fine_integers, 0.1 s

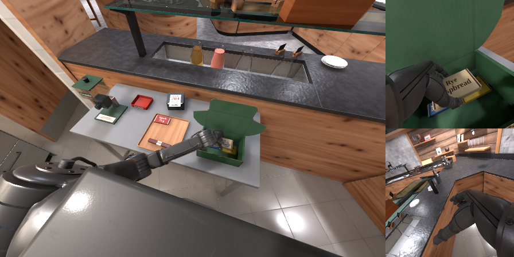R 479 -377 1444, 82 9 -57, 3 -99 -11, 81, tips 13 -10 103, 18 89 104, 3 90 105, -11 90 102, -24 88 86. L 490 -35 872, 1 -40 -92, -100 -2 0, 36, tips 13 -5 104, 12 -71 105, 6 -37 53, -8 -34 48, -18 -34 44. Base. Head 17 56. Camera 121 19 1503, 53 17 -83, 30 -95 0
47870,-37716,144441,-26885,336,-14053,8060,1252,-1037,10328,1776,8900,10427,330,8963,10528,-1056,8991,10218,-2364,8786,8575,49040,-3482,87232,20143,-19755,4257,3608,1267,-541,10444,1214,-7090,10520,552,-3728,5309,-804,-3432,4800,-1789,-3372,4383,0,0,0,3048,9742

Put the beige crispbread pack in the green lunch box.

47855,-37623,144475,-26889,322,-14056,8060,1252,-1034,10330,1776,8898,10428,330,8961,10529,-1056,8989,10218,-2364,8784,8576,49115,-3429,83365,20139,-19754,4313,2115,1368,-1825,10429,1321,-5811,10416,554,-3736,5310,-809,-3444,4774,-1761,-3376,4385,4,-5,-2,3043,9740
